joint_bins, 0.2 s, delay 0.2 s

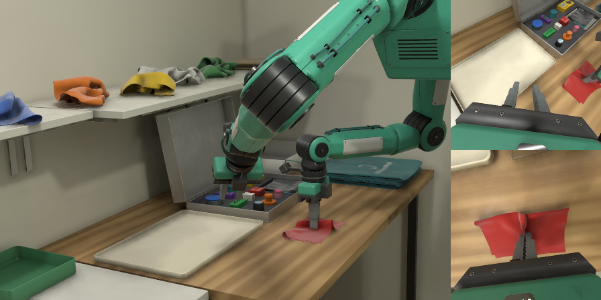R joints 7 9 -55 97 11 -93 55, 341 8 19, -1 1 -100, 1 -100 -1, 2. L joints 23 65 -66 118 34 -31 13, 462 240 152, 47 -45 -76, -76 -64 -9, 30. Torso joints 842. Base. Camera -279 1518 585, 50 -84 -21, -87 -50 -4

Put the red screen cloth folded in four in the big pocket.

128 128 129 134 129 122 128 0 128 128 128 128 128 128 128 69 128 128 128 128
